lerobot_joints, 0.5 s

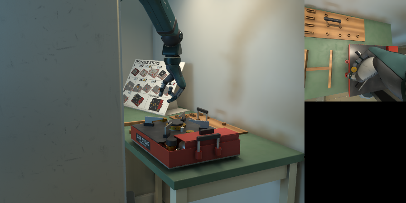R joints 32 51 76 50 81, 601 -293 161, 27 53 -80, -28 -75 -59, 14, tips 15 26 125, 15 67 126, 6 44 74. Torso joints 728. Base. Camera -615 -113 383, 98 -10 -19, -11 -99 -1
{"j1.pos": 31.8, "j2.pos": 50.7, "j3.pos": 76.2, "j4.pos": 50.3, "j5.pos": 81.1, "grip.pos": 15, "thumb_x.pos": 15.1, "thumb_y.pos": 26.2, "thumb_z.pos": 124.9, "index_x.pos": 15.4, "index_y.pos": 66.9, "index_z.pos": 125.6, "middle_x.pos": 5.8, "middle_y.pos": 43.9, "middle_z.pos": 74.2, "t1.pos": 728.1, "forward.pos": 0.0, "left.pos": 0.0, "turn_left.pos": 0.0}

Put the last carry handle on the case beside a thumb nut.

{"j1.pos": 36.2, "j2.pos": 57.8, "j3.pos": 66.2, "j4.pos": 29.9, "j5.pos": 61.8, "grip.pos": 15, "thumb_x.pos": 15.3, "thumb_y.pos": 26.1, "thumb_z.pos": 124.9, "index_x.pos": 15.2, "index_y.pos": 67.2, "index_z.pos": 125.6, "middle_x.pos": 5.7, "middle_y.pos": 43.8, "middle_z.pos": 74.2, "t1.pos": 728.0, "forward.pos": 0.0, "left.pos": 0.0, "turn_left.pos": 0.0}
